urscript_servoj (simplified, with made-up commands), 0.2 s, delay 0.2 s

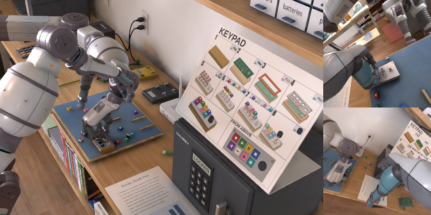R joints 12 78 68 122 88 -98 20, 498 -546 340, 0 0 -100, 100 0 0, 119, tips 21 -14 152, 30 130 154, 6 130 155. L joints 124 -12 -93 74 124 -82 -83, 509 -368 56, 2 1 -100, 97 23 2, 0, tips 25 -49 133, 28 -67 135, 9 -55 79. Torso joints 278. Camera 243 -1536 1018, 34 75 -57, 92 -40 1
right: servoj([0.2067, 1.3587, 1.1912, 2.1230, 1.5421, -1.7168, 0.3577])
right: rq_move(0)
right: set_thumb([0.021, -0.014, 0.152])
right: set_index([0.030, 0.130, 0.154])
right: set_middle([0.006, 0.130, 0.155])
left: servoj([2.1598, -0.2178, -1.6180, 1.2878, 2.1584, -1.4371, -1.4535])
left: rq_move(255)
left: set_thumb([0.025, -0.049, 0.133])
left: set_index([0.028, -0.067, 0.135])
left: set_middle([0.009, -0.055, 0.079])
set_torso([0.278])

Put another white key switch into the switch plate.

left: servoj([2.1570, -0.2198, -1.6193, 1.2859, 2.1555, -1.4358, -1.4541])
left: set_thumb([0.025, -0.053, 0.131])
left: set_index([0.028, -0.064, 0.133])
left: set_middle([0.009, -0.055, 0.080])
